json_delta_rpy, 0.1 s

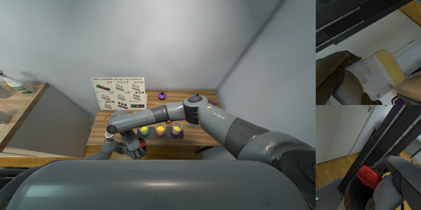R 241 109 1002, -2 -11 -99, -92 -39 6, 96, tips 16 -16 121, 28 96 126, 6 97 125, -17 94 121. L 254 104 877, 46 -86 -23, 89 45 10, 50, tips 19 -10 122, 27 -81 124, 6 -72 127, -15 -78 120. Base. Head 0 58. Camera 119 0 1655, 53 0 -85, 0 -100 0

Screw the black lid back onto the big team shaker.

{"right": {"position": {"x": -0.5, "y": -0.2, "z": -0.2}, "rotation": {"roll": -0.2, "pitch": -0.4, "yaw": -3.3}, "grip": 0.84, "thumb": {"thumb_x": -0.1, "thumb_y": 1.5, "thumb_z": -0.1}, "index": {"index_x": -0.6, "index_y": -1.1, "index_z": 0.6}}, "left": {"grip": 0.37}}
